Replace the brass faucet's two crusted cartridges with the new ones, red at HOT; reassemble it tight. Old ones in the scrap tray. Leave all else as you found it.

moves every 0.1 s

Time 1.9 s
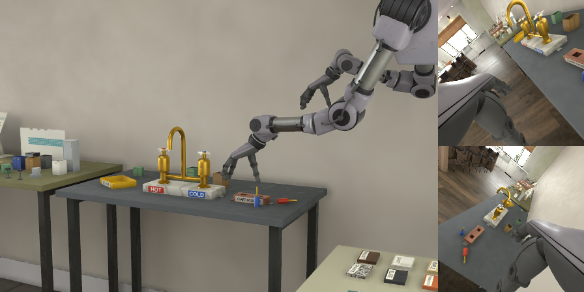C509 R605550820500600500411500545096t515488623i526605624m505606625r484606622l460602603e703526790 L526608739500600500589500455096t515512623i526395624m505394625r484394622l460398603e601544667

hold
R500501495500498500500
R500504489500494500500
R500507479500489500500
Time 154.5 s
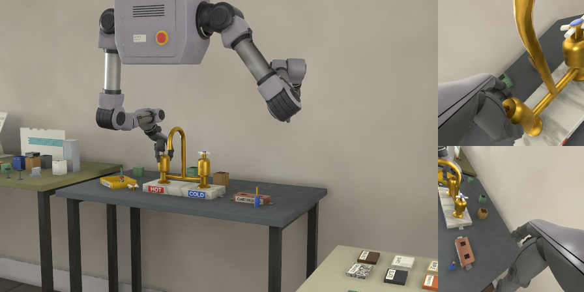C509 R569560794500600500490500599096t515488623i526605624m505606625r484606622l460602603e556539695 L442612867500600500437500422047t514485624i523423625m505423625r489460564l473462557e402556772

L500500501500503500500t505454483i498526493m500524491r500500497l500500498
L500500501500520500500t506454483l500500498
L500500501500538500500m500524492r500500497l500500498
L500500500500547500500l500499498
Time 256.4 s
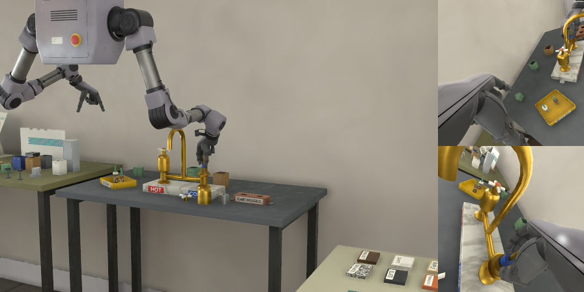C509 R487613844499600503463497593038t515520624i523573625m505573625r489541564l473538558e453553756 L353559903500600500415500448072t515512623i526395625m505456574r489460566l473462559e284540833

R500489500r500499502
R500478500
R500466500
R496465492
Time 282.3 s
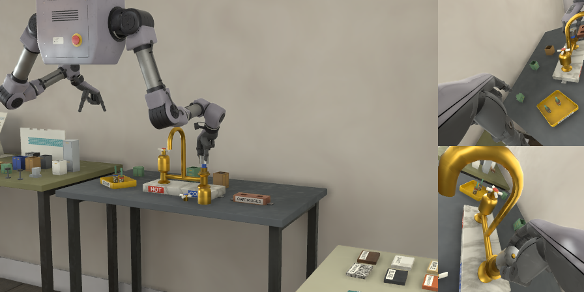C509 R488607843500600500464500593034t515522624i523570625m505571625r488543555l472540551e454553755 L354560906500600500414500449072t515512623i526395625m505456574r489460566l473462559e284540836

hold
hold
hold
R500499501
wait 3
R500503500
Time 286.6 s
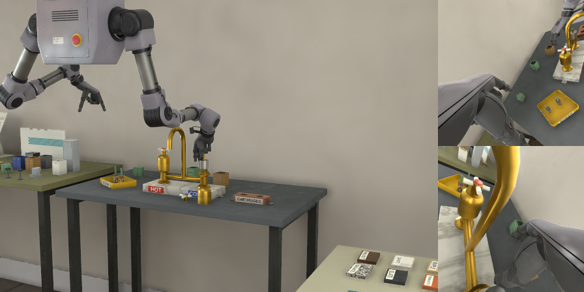C509 R485613861500600500469500595067t518510625i525592625m505593625r489540566l473538559e447554775 L354559906500600500414500449072t515512623i526395625m505456574r489460566l473462559e284540836

R521500481t494496499
R509502473t496491499
R495503473t500489499
R485503478t503489499
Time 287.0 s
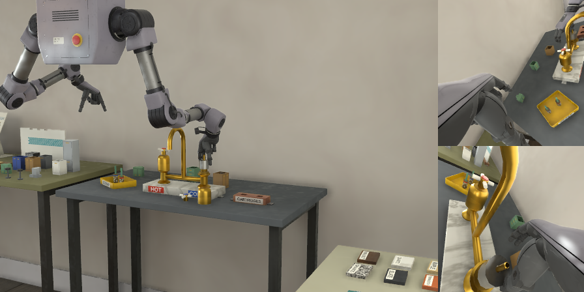C509 R489613852501600500468500595076t507501624i525592625m505593625r489540566l473538559e451554767 L355560906500600500414500449072t515512623i526395625m505456574r489460566l473462559e284540836

R478502489t508492500
R475501501t510498501
R477500514t509502501
R483500523t506507501
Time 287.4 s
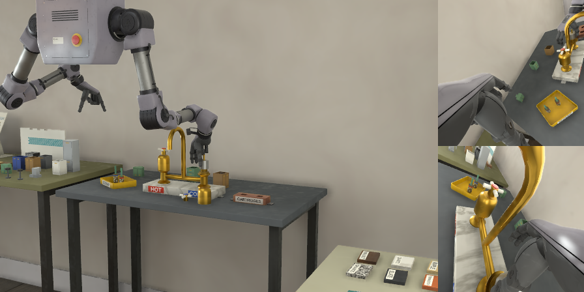C509 R479614853500600500468500595085t519493623i525592625m505593625r489540566l473538559e444555765 L354560906500600500414500449072t515512623i526395625m505456574r489460566l473462559e284540836

R499499527t501509501
R515499525t498509501
R526499512t496507501
R530499497t494503500
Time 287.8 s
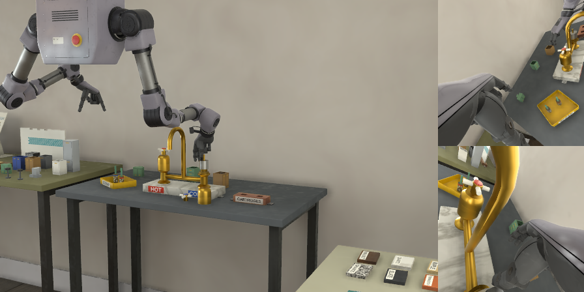C509 R483613861500600500469500595072t522506625i525592625m505593625r489540566l473538559e446554775 L354559906500600500414500448072t515512623i526395625m505456574r489460566l473462559e284540836

R523501486t492498500
R512503482t494493499
R503503482t497491499
R500502483t500491499
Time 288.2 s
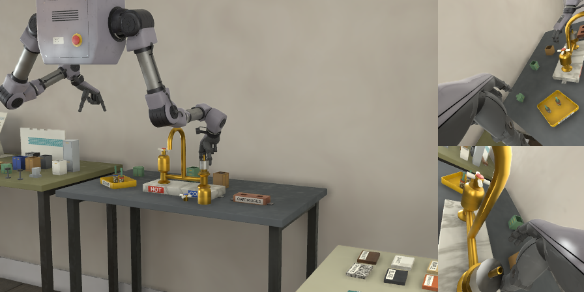C509 R490613855500600500468500595073t511504624i525592625m505593625r489540566l473538559e452553770 L354559906500600500414500449072t515512623i526395625m505456574r489460566l473462559e284540836

R497501484t502492499
R493501486t503494499
R490500489t504497500
R489500491
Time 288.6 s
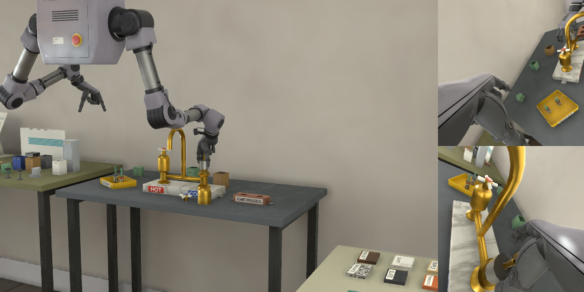C509 R487613850500600500469500595081t513496623i525592625m505593625r489540566l473538559e451554764 L354560906500600500414500449072t515512623i526395625m505456574r489460566l473462559e284540836

R488500495t503501501
R487500499t503503501
R487500502t501504501
R487500505t500505501
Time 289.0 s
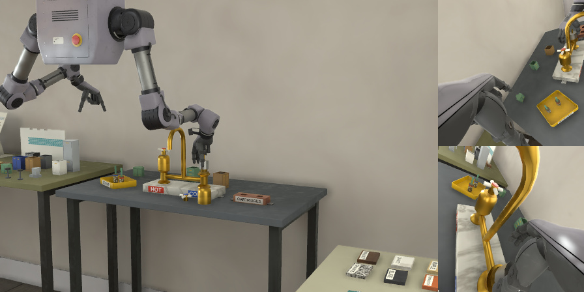C509 R483613849500600500469500595081t516497624i525592625m505593625r489540566l473538559e446555762 L354560906500600500414500449072t515512623i526395625m505456574r489460566l473462559e284540836

R489500509t499505500
R492500512t499506500
R495499515
R499499516t498506500
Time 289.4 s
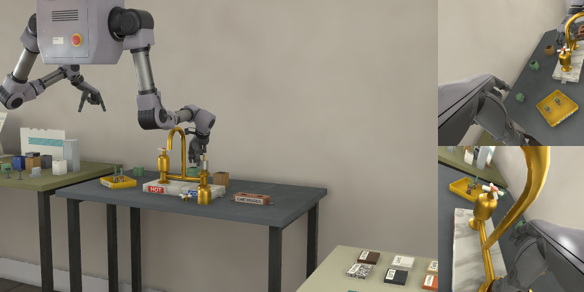C509 R478613854500600500469500595078t517499624i525592625m505593625r489540566l473538559e442556766 L354560906500600500414500449072t515512623i526395625m505456574r489460566l473462559e284540836

R503499516t497506501
R507499514t496505501
R511499512t495502500
R514500509
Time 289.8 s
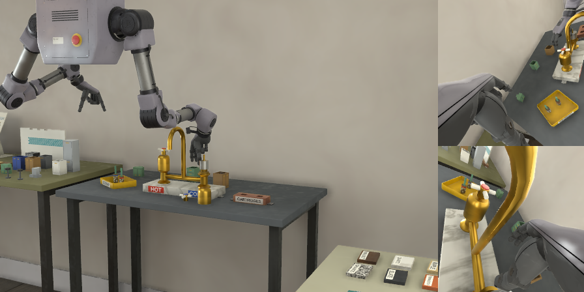C509 R480613860500600500469500595071t517507625i525592625m505593625r489540566l473538559e443555772 L354559906500600500414500449072t515512623i526395625m505456574r489460566l473462559e284540836

R517501505t495497499
R517501500t495495499
R517501495t496493499
R514502491t498492499
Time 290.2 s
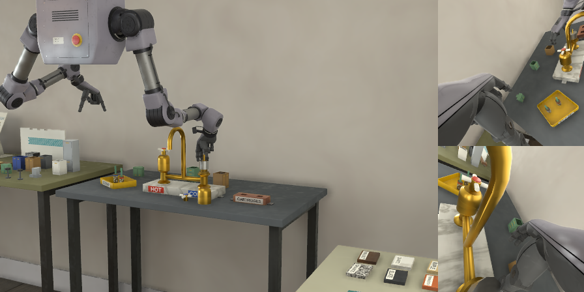C509 R487613860500600500469500595072t511506624i525592625m505593625r489540566l473538559e449554775 L354559906500600500414500449072t515512623i526395625m505456574r489460566l473462559e284540836

R511501488t501492500
R508501486t502492500
R505501485t503494500
R501501483t504495499
